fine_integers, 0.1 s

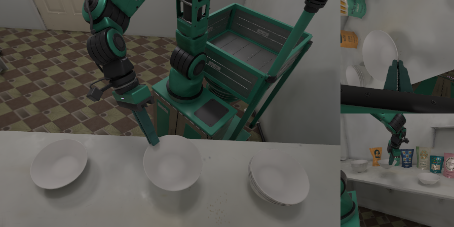R 628 139 139, 0 57 -82, 0 -82 -57, 3. Camera 808 360 626, -46 -42 -79, -72 69 5
62838,13907,13932,-25294,41,27,344

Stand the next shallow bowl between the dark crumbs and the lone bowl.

66206,10153,12523,-25317,76,-3,22
